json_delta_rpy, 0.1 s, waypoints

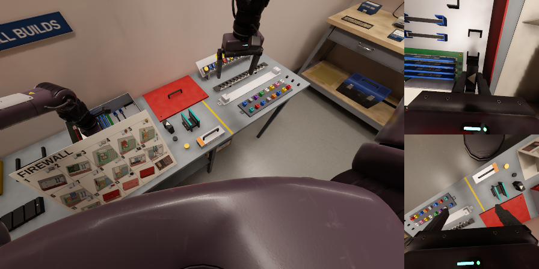R 535 -201 340, 0 0 -100, 0 100 0, 110. L 512 396 65, 0 0 -100, -88 -47 0, 24. Base. Camera 121 -10 668, 48 -8 -87, -17 -99 0

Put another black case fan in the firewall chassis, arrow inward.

{"right": {"position": {"x": 0.2, "y": 0.4, "z": 0.1}}, "left": {"position": {"x": 0.0, "y": 0.2, "z": -0.7}, "rotation": {"roll": -0.4, "pitch": 0.3, "yaw": -0.1}, "grip": 0.27}, "base": {"forward": -0.1, "left": 0.3, "turn_left": 0.0}}
